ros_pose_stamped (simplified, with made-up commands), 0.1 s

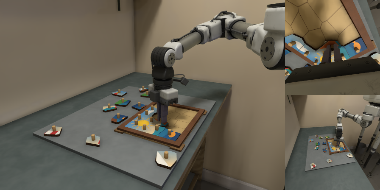R 575 35 47, 0 0 -100, -89 45 0, 10. Base. Camera 294 650 390, 48 -81 -35, -86 -50 -1
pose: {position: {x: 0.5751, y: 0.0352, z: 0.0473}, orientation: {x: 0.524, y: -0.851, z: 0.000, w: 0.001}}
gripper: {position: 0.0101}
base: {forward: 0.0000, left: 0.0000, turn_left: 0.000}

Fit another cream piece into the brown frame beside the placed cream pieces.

pose: {position: {x: 0.5753, y: 0.0362, z: 0.0433}, orientation: {x: 0.524, y: -0.851, z: 0.000, w: 0.001}}
gripper: {position: 0.0001}
